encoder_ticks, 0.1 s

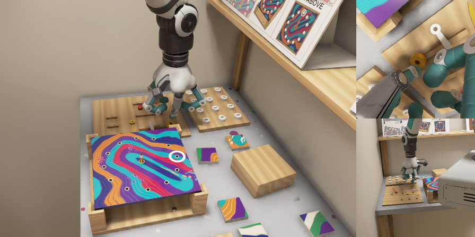R joints 30 50 94 0 37 -65, 551 -284 50, 0 0 -100, 82 57 0, 20, tips 0 0 146, 26 -8 108, 16 22 108, -16 22 108, -26 -8 108. Torso joints 787. Base. Camera -54 -497 510, 77 25 -59, 35 -94 5
2390,2611,3116,2048,2463,1311,20,0,0,146,26,-8,108,16,22,108,-16,22,108,-26,-8,108,787,0,0,2048

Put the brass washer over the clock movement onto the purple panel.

2391,2626,3113,2047,2451,1311,20,0,0,146,26,-8,109,16,21,108,-16,22,109,-26,-8,108,787,0,0,2048
